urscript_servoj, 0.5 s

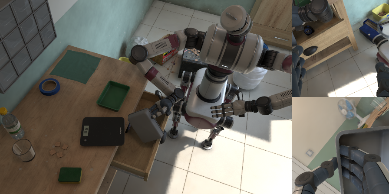R joints 107 50 59 124 -25 103 71, 670 -296 236, 93 -34 16, -13 -67 -73, 0, tips 0 -9 143, 23 5 146, 0 5 146, -23 4 146. L joints 151 41 37 127 1 -22 -34, 464 32 217, -7 -80 -60, -83 38 -41, 126, tips 0 76 145, 23 -74 147, 0 -74 147, -23 -74 147. Torso joints 112. Camera 1375 -173 1301, -60 -14 -79, -32 94 8
servoj([1.8696, 0.8714, 1.0361, 2.1686, -0.4334, 1.7922, 1.2477]) # right
rq_move(255) # right
set_thumb([0.000, -0.009, 0.143]) # right
set_index([0.023, 0.005, 0.146]) # right
set_middle([0.000, 0.005, 0.146]) # right
set_ring([-0.023, 0.004, 0.146]) # right
servoj([2.6360, 0.7108, 0.6464, 2.2247, 0.0120, -0.3880, -0.5877]) # left
rq_move(0) # left
set_thumb([0.000, 0.076, 0.145]) # left
set_index([0.023, -0.074, 0.147]) # left
set_middle([0.000, -0.074, 0.147]) # left
set_ring([-0.023, -0.074, 0.147]) # left
set_torso([0.112])

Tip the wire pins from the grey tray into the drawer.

servoj([1.8519, 0.8594, 1.0193, 2.1491, -0.4885, 1.8188, 1.2673]) # right
set_thumb([0.000, 0.019, 0.125]) # right
set_index([0.023, -0.012, 0.137]) # right
set_middle([0.000, -0.012, 0.137]) # right
set_ring([-0.023, -0.013, 0.136]) # right
